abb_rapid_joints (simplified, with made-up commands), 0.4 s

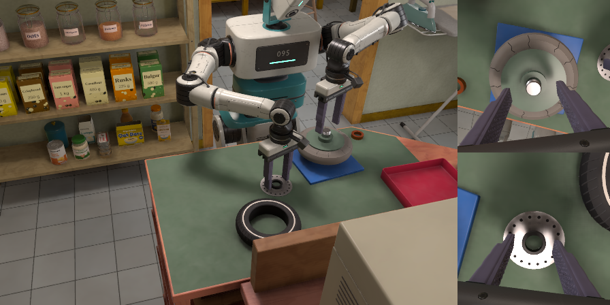R joints 95 31 -92 81 -85 91 33, 530 -158 23, 0 1 -100, 30 -95 -1, 62. L joints 125 15 -108 86 -56 86 87, 450 42 147, 0 0 -100, 39 -92 0, 72. Torso joints 284. Base. Camera 1494 -623 965, -75 24 -62, 29 96 1
T_ROB_R: MoveAbsJ [95.5,30.5,-92.3,81.4,-84.8,90.7,33.2], v10, fine, tool0;
T_ROB_R: g_MoveTo 61.5;
T_ROB_L: MoveAbsJ [125.0,15.1,-108.4,85.8,-55.8,85.7,86.9], v10, fine, tool0;
T_ROB_L: g_MoveTo 72.4;
Set_torso [284.0];
Set_base [0.0,0.0,0.0];

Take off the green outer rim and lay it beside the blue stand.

T_ROB_R: MoveAbsJ [96.8,33.3,-84.6,77.4,-73.6,93.5,28.6], v200, fine, tool0;
T_ROB_R: g_MoveTo 50.5;
T_ROB_L: MoveAbsJ [122.2,15.5,-110.2,89.0,-58.5,81.5,88.5], v100, fine, tool0;
